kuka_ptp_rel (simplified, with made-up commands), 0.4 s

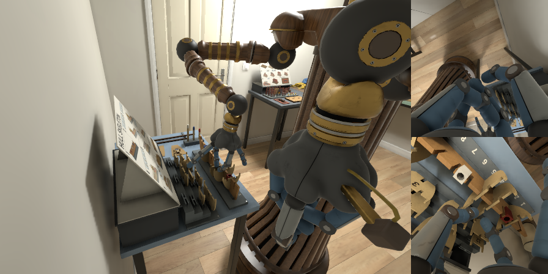R joints 31 93 -117 136 60 -73 21, 471 -63 114, 20 0 -98, 2 100 0, 11, tips 0 -15 179, 137 0 165, 0 15 179, -137 0 164. L joints 73 93 -79 115 97 -99 -117, 581 412 357, -1 0 -100, 94 35 -1, 6, tips 0 18 169, -25 0 113, -1 -7 177, 15 0 151. Torso joints 387. Base. Camera 812 545 645, -36 -80 -49, -92 39 4

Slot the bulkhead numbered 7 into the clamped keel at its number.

R: PTP_REL {A1 1.98, A2 0.04, A3 3.48, A4 -3.06, A5 5.03, A6 -2.33, A7 8.79}
R: GRIP(11.2)
R: SET_index({index_x 4.5, index_y 0.0, index_z -4.0})
R: SET_ring({ring_x -4.5, ring_y 0.0, ring_z -4.0})
L: PTP_REL {A1 -0.06, A2 0.12, A3 0.38, A4 -0.11, A5 0.26, A6 -0.31, A7 0.02}
L: GRIP(5.4)
L: SET_thumb({thumb_x 0.0, thumb_y -0.3, thumb_z -2.4})
SET_torso({t1 -3.5})
